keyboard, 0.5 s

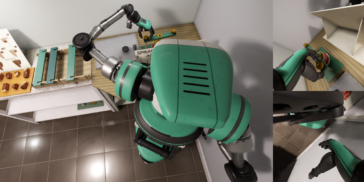R 350 993 107, 24 46 -86, -3 89 46, 96, tips 15 -12 123, 21 106 124, 4 106 125, -13 107 122, -28 104 102. L 6 742 727, 0 100 0, -100 0 7, 40, tips 15 -19 124, 24 -74 125, 6 -75 126, -9 -41 66, -21 -39 60. Base. Camera 1778, -7 91 40, 100 8 0

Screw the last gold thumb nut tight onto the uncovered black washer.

L> f1 s1 q45
